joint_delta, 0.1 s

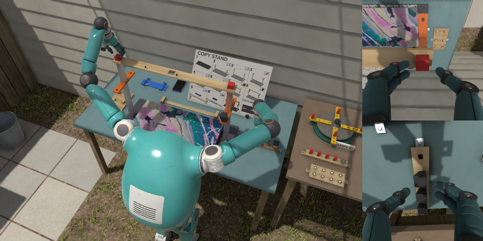R joints 105 69 -102 78 98 -68 31, 573 -371 812, 0 -13 -99, 100 -1 0, 50, tips 0 -34 145, 12 33 147, -12 33 147. L joints 151 91 -91 62 -79 115 90, 473 503 1271, 26 -1 -96, 6 100 0, 52, tips 0 35 146, 12 -35 147, -12 -34 147. Torso joints 425. Base. Camera -724 -465 2346, 59 29 -75, 39 -92 -4

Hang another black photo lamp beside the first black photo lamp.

R491499500501496509501499t500501500i500500500m500500500 L500500500500500500500501t500500500i500499500m500500500 B500500500
